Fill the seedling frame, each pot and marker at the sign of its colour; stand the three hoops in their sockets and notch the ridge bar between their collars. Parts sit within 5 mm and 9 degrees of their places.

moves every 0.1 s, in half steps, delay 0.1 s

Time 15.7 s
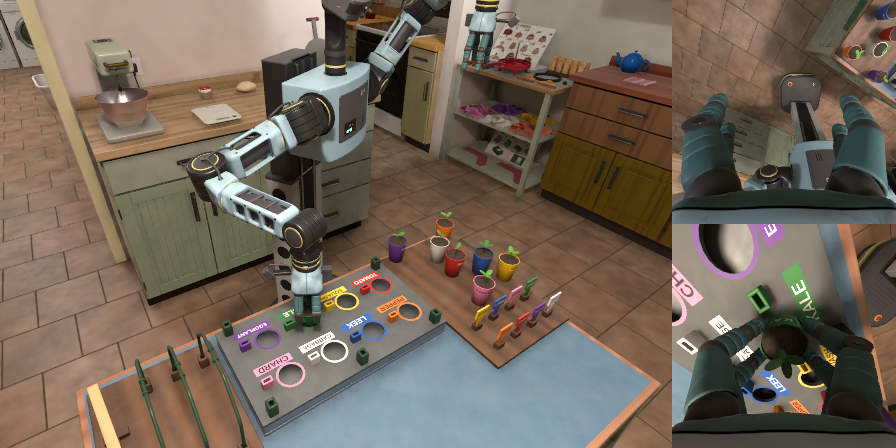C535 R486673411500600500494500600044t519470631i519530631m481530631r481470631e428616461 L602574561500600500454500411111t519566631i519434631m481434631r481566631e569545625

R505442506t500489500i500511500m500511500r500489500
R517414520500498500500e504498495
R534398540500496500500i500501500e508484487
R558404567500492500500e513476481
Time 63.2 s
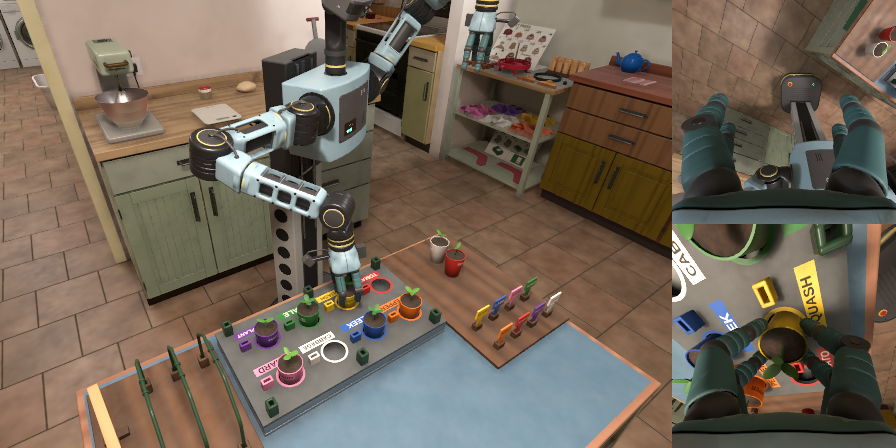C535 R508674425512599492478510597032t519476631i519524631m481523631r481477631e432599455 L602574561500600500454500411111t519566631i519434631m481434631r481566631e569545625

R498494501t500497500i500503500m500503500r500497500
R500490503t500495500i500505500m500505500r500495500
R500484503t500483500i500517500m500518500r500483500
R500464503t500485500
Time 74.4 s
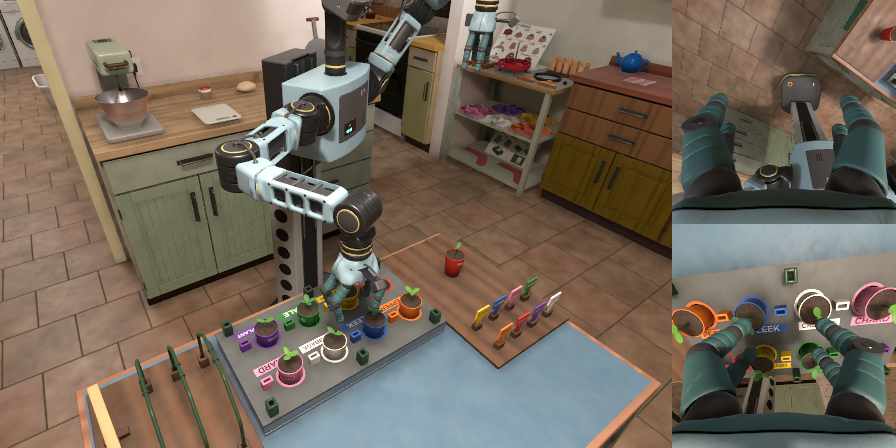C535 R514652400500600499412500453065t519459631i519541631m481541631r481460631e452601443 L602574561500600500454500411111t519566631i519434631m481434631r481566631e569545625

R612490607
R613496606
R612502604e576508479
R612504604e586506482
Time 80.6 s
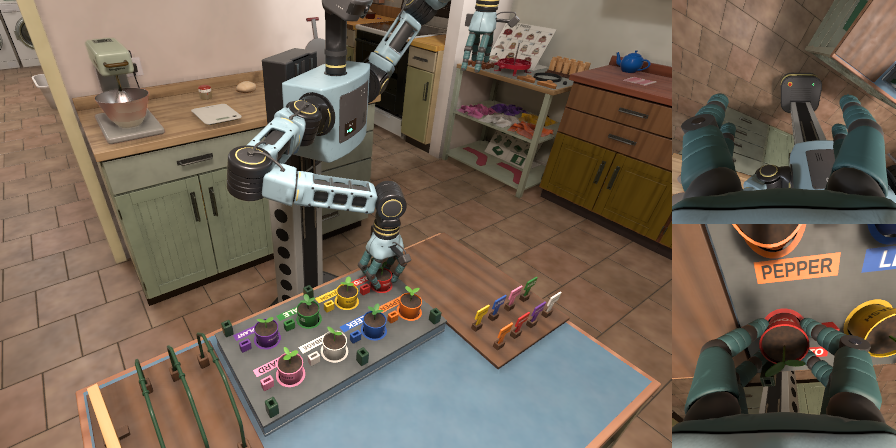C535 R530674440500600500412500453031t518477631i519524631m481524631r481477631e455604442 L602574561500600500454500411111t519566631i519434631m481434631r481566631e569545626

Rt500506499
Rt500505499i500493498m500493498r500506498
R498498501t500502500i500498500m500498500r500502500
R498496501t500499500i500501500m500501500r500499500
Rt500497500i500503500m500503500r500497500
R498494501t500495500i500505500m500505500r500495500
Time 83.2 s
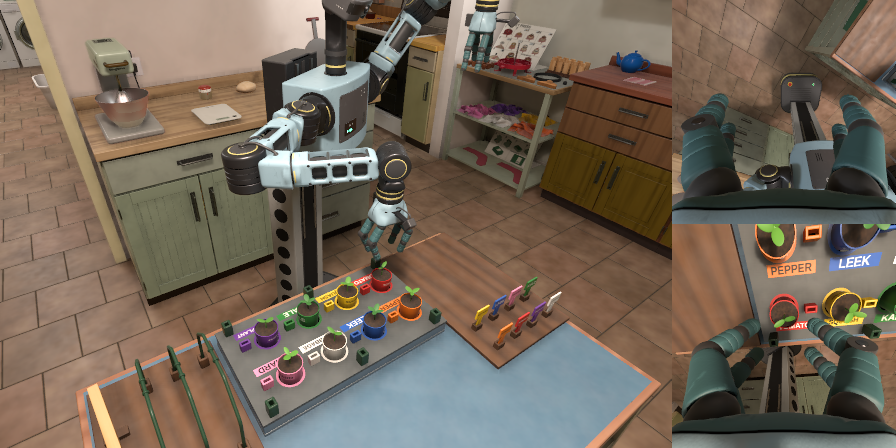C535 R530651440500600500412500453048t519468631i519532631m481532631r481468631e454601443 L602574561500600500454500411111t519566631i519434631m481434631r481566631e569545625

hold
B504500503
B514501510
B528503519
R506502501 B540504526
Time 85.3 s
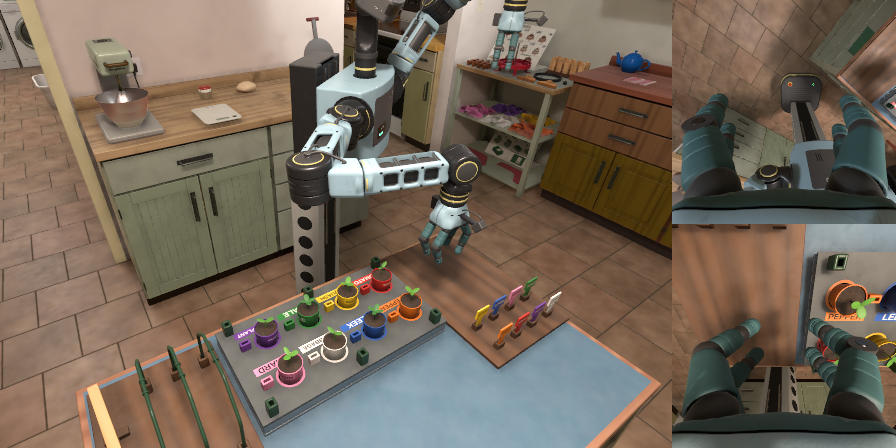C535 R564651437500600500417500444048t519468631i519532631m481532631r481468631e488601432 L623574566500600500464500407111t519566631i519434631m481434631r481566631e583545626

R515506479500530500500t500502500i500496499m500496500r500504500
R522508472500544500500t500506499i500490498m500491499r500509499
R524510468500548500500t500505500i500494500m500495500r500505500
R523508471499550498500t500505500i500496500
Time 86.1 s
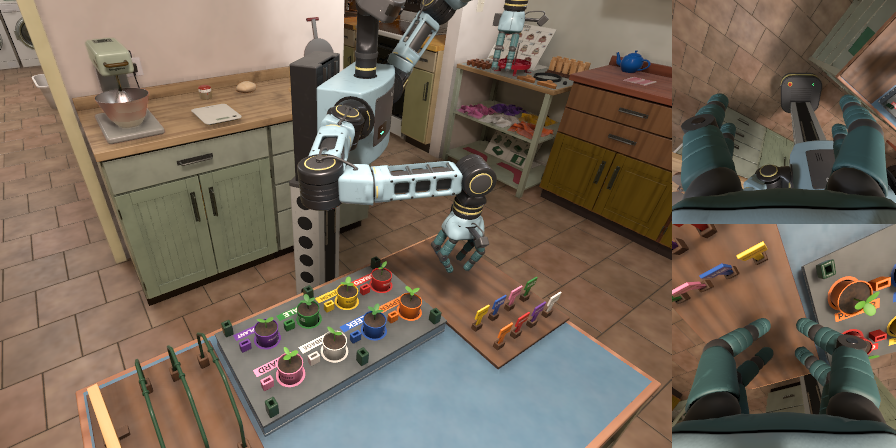C535 R570653429500600500401500486023t519479631i519519631m481519631r481481631e494603431 L623574566500600500464500407111t519566631i519434631m481434631r481566631e583545626

R518508474500550500500m500501500r500499500
R520508476498550501500i500503501
R518506477497550500500
R518506477499550498500
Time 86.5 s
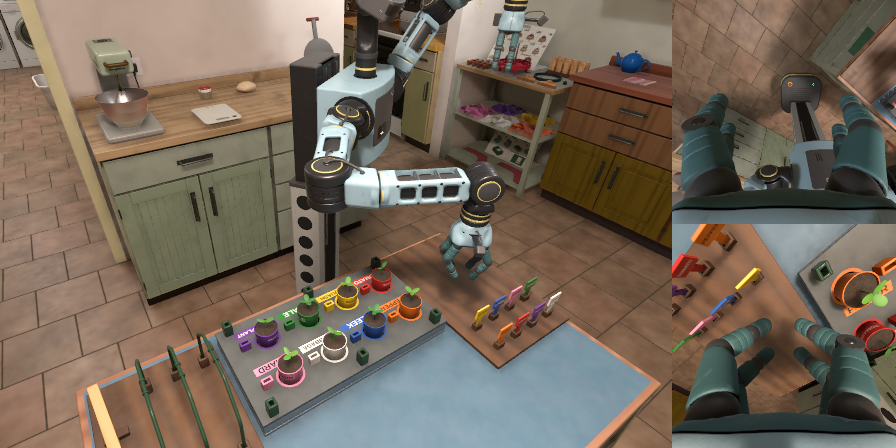C535 R573655425499600501401499510023t519480631i519519631m481520631r481481631e496604430 L623574566500600500464500407111t519566631i519434631m481434631r481566631e583545626

R518506477499550498500
R520508476500550500500
R520508476500550500500
R520510476498550501500
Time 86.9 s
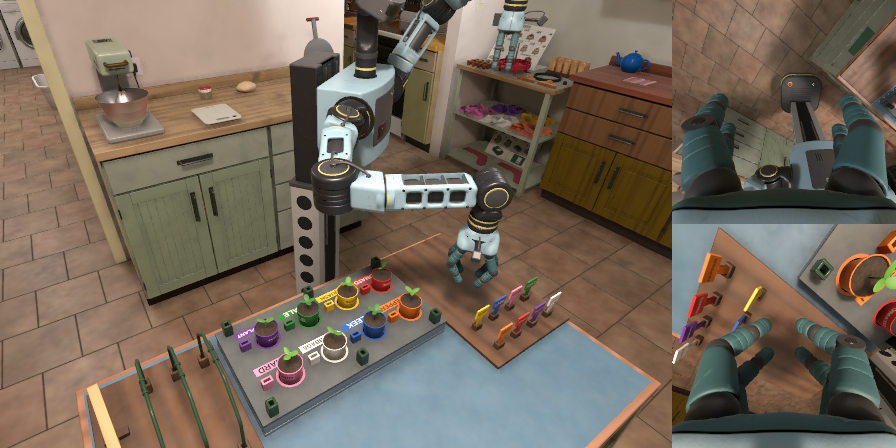C535 R577656420500600501408499540024t519480631i519520631m481520631r481480631e501605430 L623574566500600500464500407111t519566631i519434631m481434631r481566631e583545626

R520510476497550500500
R518510474497550500500
R518512474499550498500
R518514474500550500500
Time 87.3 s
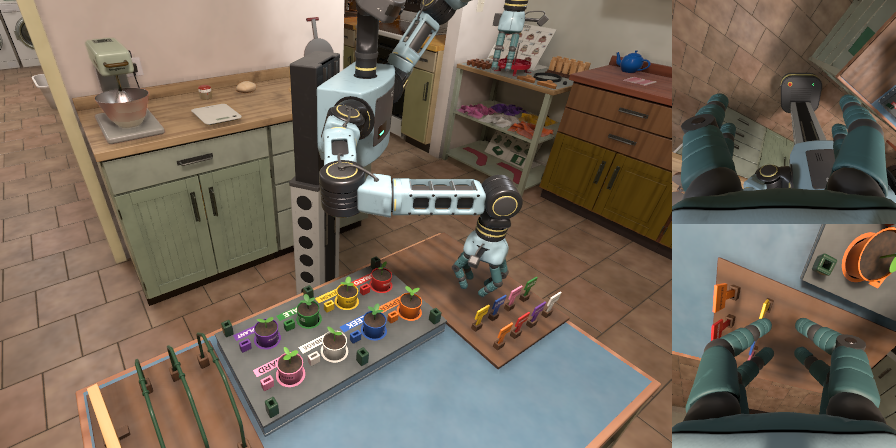C535 R580658416500600500422500563024t519480631i519520631m481520631r481480631e505606430 L623574566500600500464500407111t519566631i519434631m481434631r481566631e583545626

R520518473500548500500
R520526473500544500500
R518532477499536498500
R511526485499524498500
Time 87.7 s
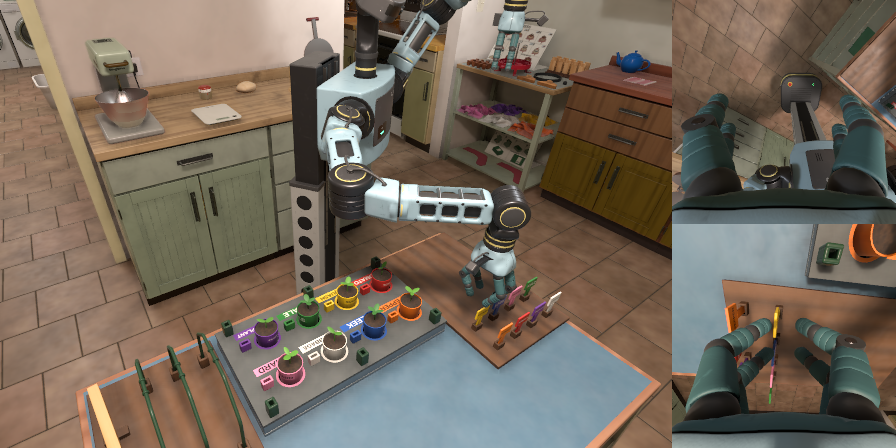C535 R583662412500600501440499580024t519480631i519520631m481520631r481480631e509608430 L623574566500600500464500407111t519566631i519434631m481434631r481566631e583545626

hold
R502504499
Re504492499
hold
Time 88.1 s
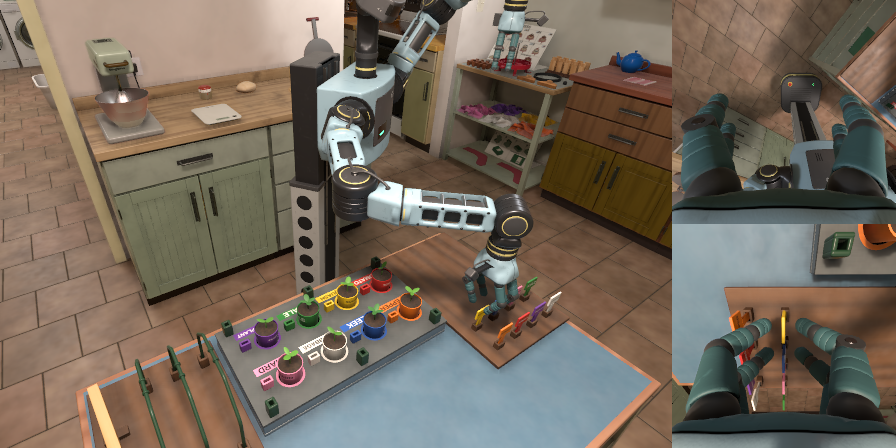C535 R584664410500600501445500583024t519480631i519520631m481520631r481480631e510608431 L623574566500600500464500407111t519566631i519434631m481434631r481566631e583545626

hold
hold
hold
R497514502498500501500t500505500i500495500m500496500r500504500
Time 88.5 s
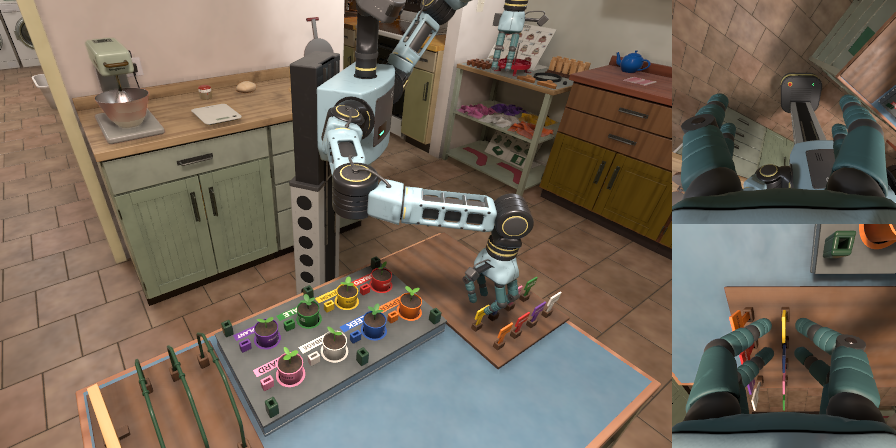C535 R584664410500600501444500583024t519480631i519520631m481520631r481480631e510607430 L623574566500600500464500407111t519566631i519434631m481434631r481566631e583545626

R497530502498502501500
R495540504t500505500i500495500m500496500r500504500
R498540504t500505500i500495500m500496500r500504500
R496530505t500505500i500495500m500496500r500504500
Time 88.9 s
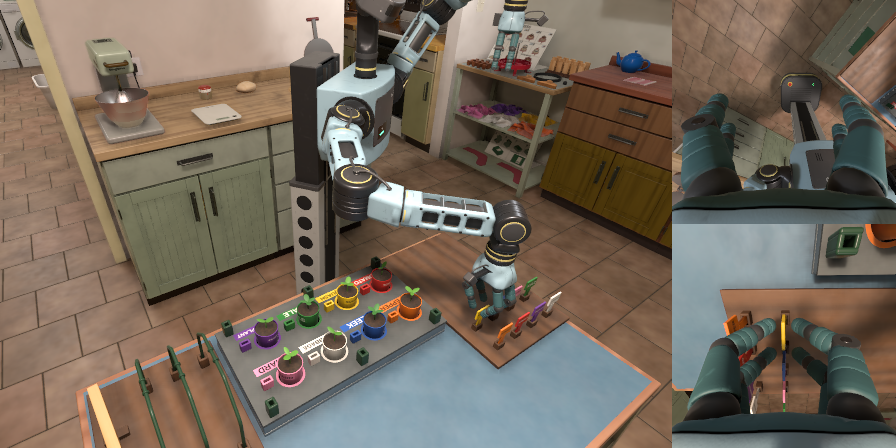C535 R584669410500600500445500584013t519486631i519514631m481516631r481484631e510609431 L623574566500600500464500407111t519566631i519434631m481434631r481566631e583545626

R496520505t500505500i500495500m500496500r500504500
R496510505t500505500i500495500m500496500r500504500
Rt500505500i500495500m500496500r500504500
Rt500505500i500495500m500496500r500504500
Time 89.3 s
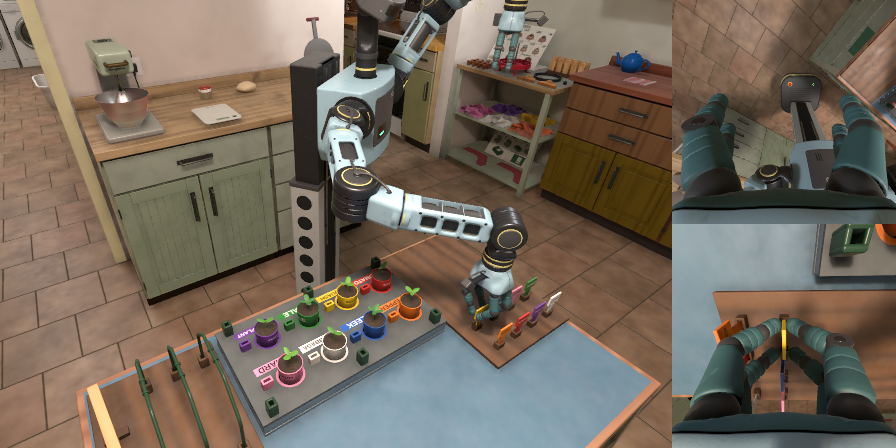C535 R583672411500600500445500584002t519491631i519509631m481511631r481489631e510609431 L623574566500600500464500407111t519566631i519434631m481434631r481566631e583545626

Rt500500499i500500499m500496500r500504500
Rt500500499i500500499m500496500r500504500
Rt500503499i500497499m500499500r500501500
R498494501t500507498i500490497m500494497r500506497
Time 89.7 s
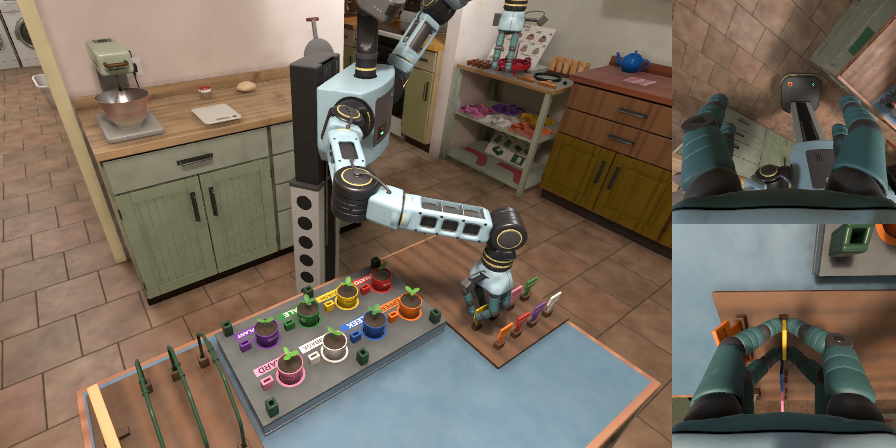C535 R583672411500600500445500584002t519491631i519510631m481509631r481491631e510609431 L623574566500600500464500407111t519566631i519434631m481434631r481566631e583545626

R498474501t500511496i500484494m500488494r500512494
R494446502t500512495i500481491m500484492r500515492
R481414504
R460394506m500486493
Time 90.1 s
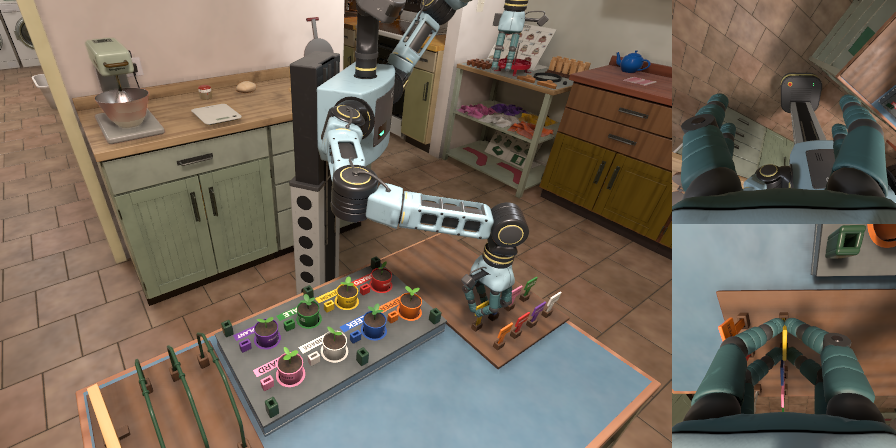C535 R583668411500600500445500584000t519493631i519508632m481508631r481492630e509609431 L623574566500600500464500407111t519566631i519434631m481434631r481566631e583545626

R430394509
R405402509
R385420512
R373432513
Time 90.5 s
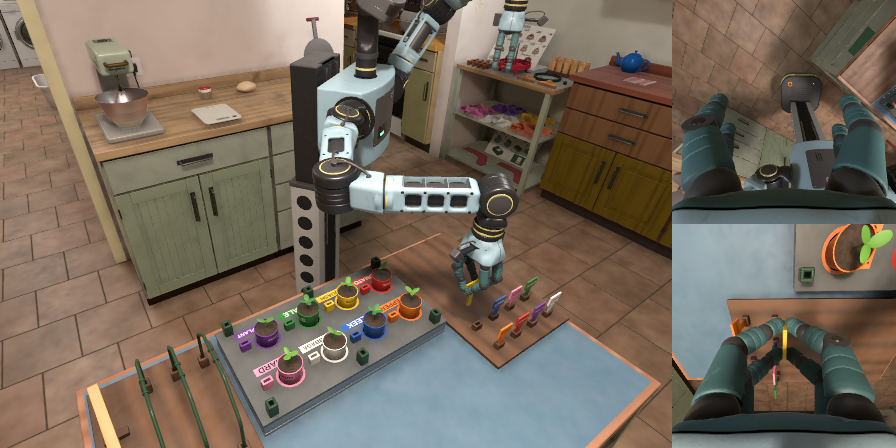C535 R573652412500600499445501584000t519494631i519508632m481508630r481493630e500604430 L623574566500600500464500407111t519566631i519434631m481434631r481566631e583545626

R365446514
R362456514
R358464516
R357470514
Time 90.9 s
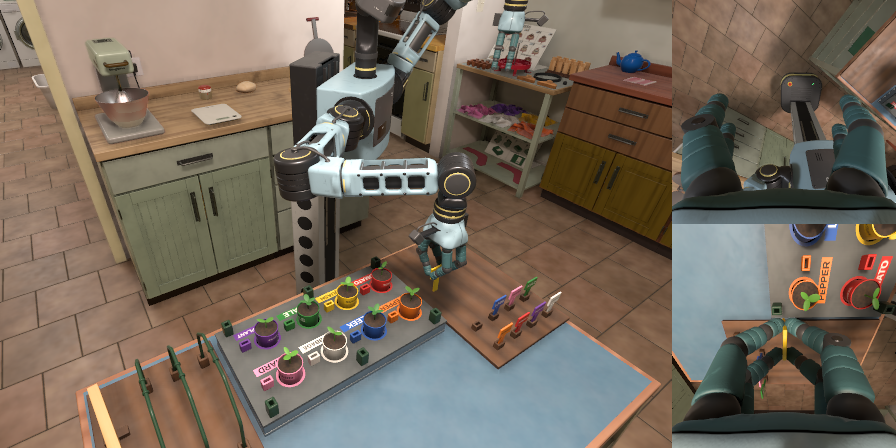C535 R553644413501600499445501584000t519494631i519508632m481508630r481493630e482599434 L623574566500600500464500407111t519566631i519434631m481434631r481566631e583545626

R356474515e383482570
R356478515e393486577
R356486515e397490587
R354496517e403498595
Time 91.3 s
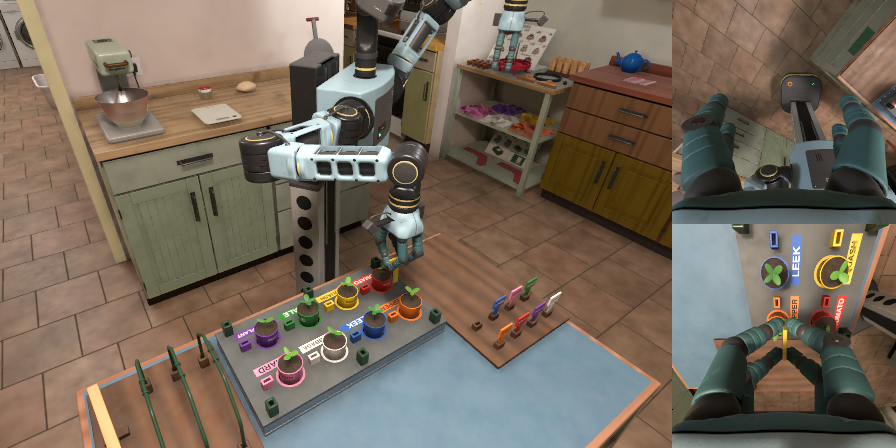C535 R530640415500600499445501584000t519494631i519508632m481508630r481493630e463596444 L623574566500600500464500407111t519566631i519434631m481434631r481566631e583545626

R356512515
R361530516
R379558513
R401578510
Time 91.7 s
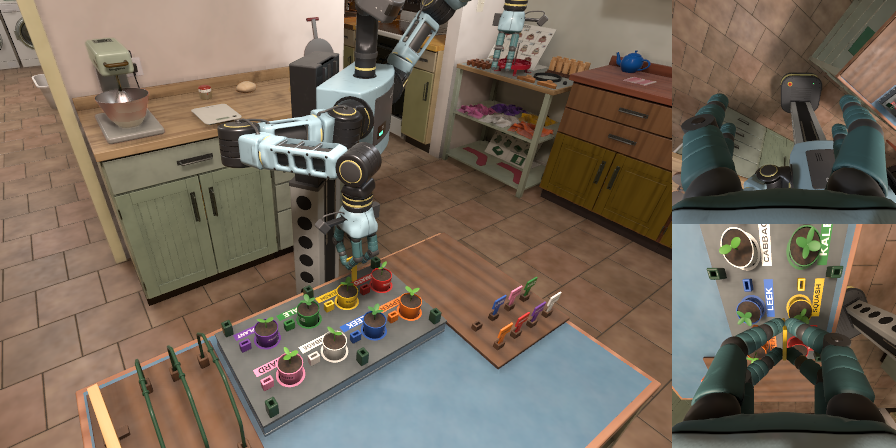C535 R509642417500600500445501584000t519494631i519508632m481508630r481493630e448595460 L623574566500600500464500407111t519566631i519434631m481434631r481566631e583545626

R433584509e471508553
R460578506e485514528
R482552506e494510512
R492528503
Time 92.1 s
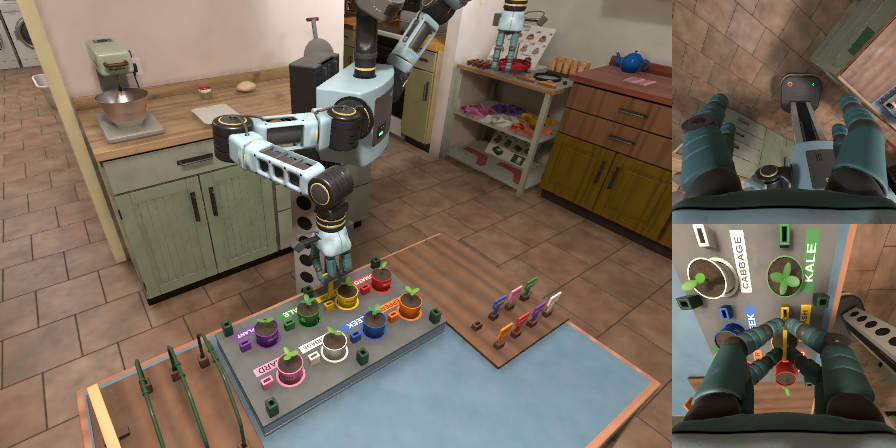C535 R498656418500600500445500584000t519494631i519508632m481508630r481493630e442597470 L623574566500600500464500407111t519566631i519434631m481434631r481566631e583545626

hold
hold
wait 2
R500502503501498502500
R500506500501496502500
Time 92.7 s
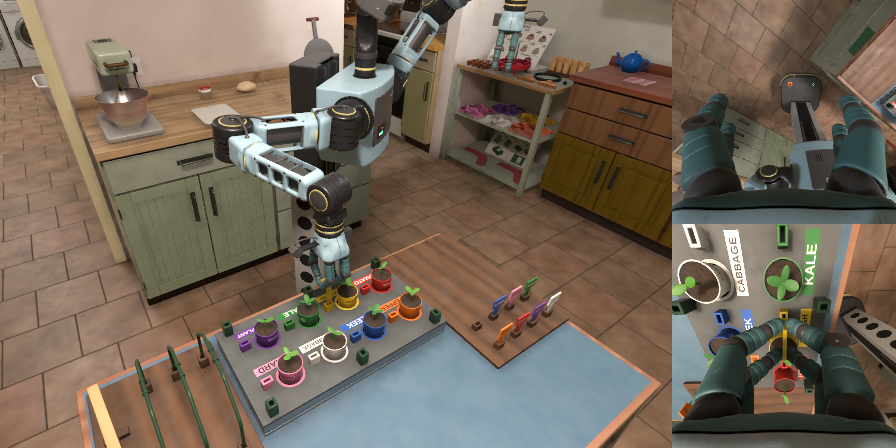C535 R497658418500600500445500584000t519494631i519508632m481508630r481493630e442597470 L623574566500600500464500407111t519566631i519434631m481434631r481566631e583545626

R500512500
R500514500
R500514503500498500500
R500514503
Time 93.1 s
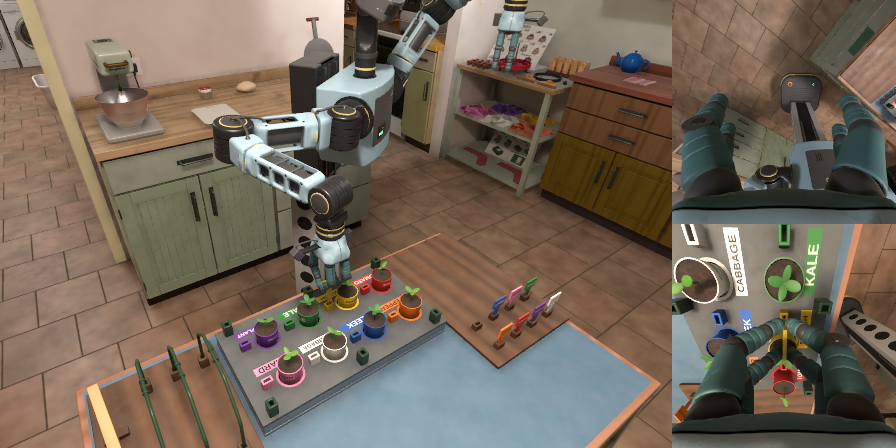C535 R498659418499600501444499583000t519494631i519508632m481508630r481493630e442597469 L623574566500600500464500407111t519566631i519434631m481434631r481566631e583545626

R500514503
R498514501
R498514501
R500514503
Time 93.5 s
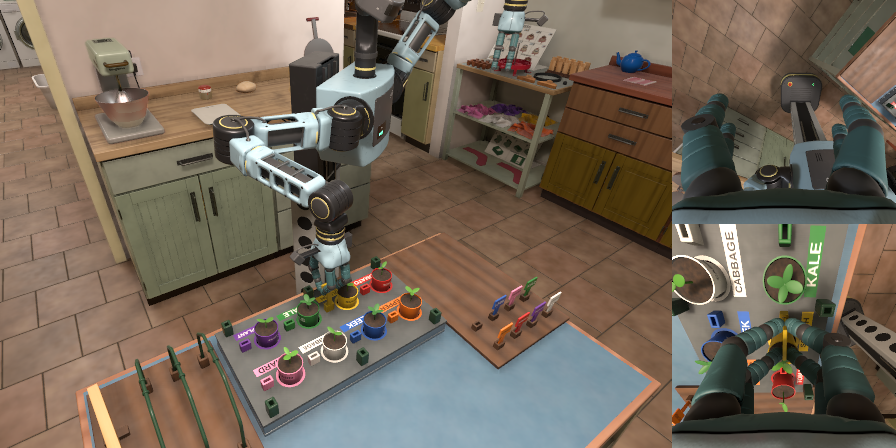C535 R498662418499600501443499582000t519494631i519508632m481508630r481493630e442597469 L623574566500600500464500407111t519566631i519434631m481434631r481566631e583545626

R500514503
R500514503
R500514503
R500512503
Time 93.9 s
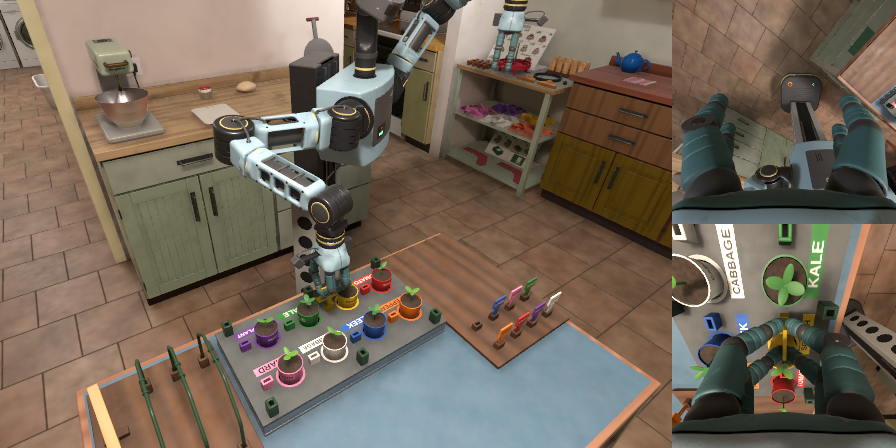C535 R498664418499600501443499582000t519494631i519508632m481508630r481493630e443597469 L623574566500600500464500407111t519566631i519434631m481434631r481566631e583545626

hold
hold
hold
R498498501t500509496i500485493m500488494r500511495
Rt500503499i500494498m500495498r500504498
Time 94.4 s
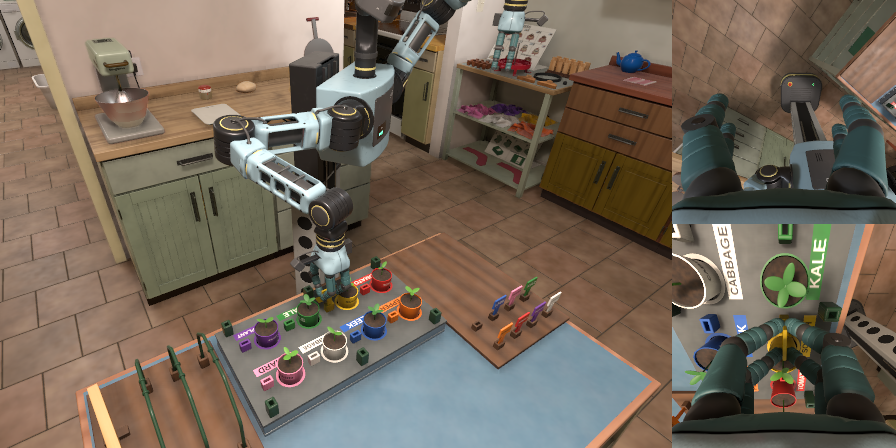C535 R498666418499600501443499582000t519494631i519508632m481508630r481493630e443597468 L623574566500600500464500407111t519566631i519434631m481434631r481566631e583545626

R498496501t500499500i500501500m500501500r500499500
R500494503t500497500i500503500m500503500r500497500
R500490503t500495500i500505500m500505500r500496500
R500484503t500487499i500512499m500513500r500487500e496502505
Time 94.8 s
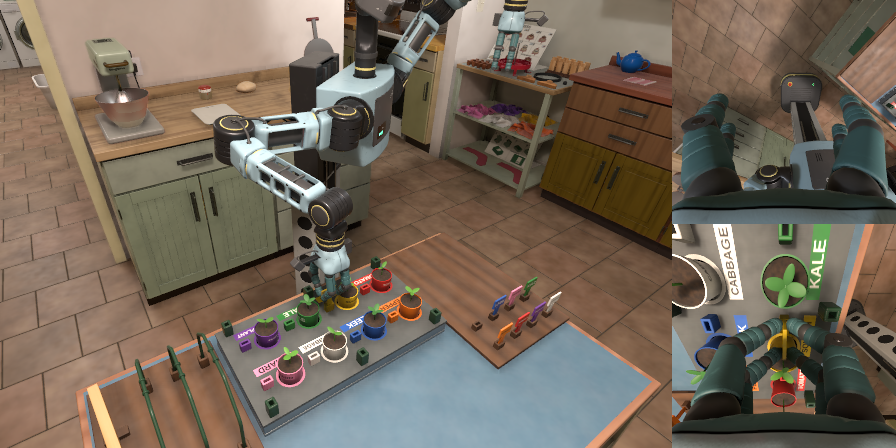C535 R498665418499600501443499582004t519491631i519511632m481510631r481490631e443597469 L623574566500600500464500407111t519566631i519434631m481434631r481566631e583545626

R501468502i500510499m500510500r500490500e498502504
R512452499t500493499i500506499r500493500e500500497
R544444493t500498500m500502500e518498467
R583450485e538500433
